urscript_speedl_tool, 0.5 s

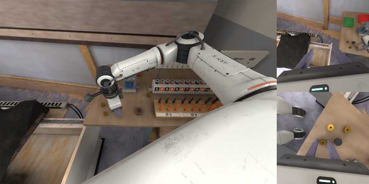R -117 474 252, 0 100 0, -42 0 91, 41. L -447 164 125, -14 87 48, 96 -1 29, 85. Base. Head -26 50. Camera 489, 0 77 64, 100 0 0

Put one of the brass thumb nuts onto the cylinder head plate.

speedl(in_tool([0.000, 0.000, -0.012, 0.00, 0.00, 0.00]), a=5) # right
rq_move(255) # right
speedl(in_tool([0.000, 0.000, 0.000, 0.00, 0.00, 0.00]), a=5) # left
rq_move(87) # left
set_base([0.000, 0.000, 0.000])
set_head([0.00, 0.00])
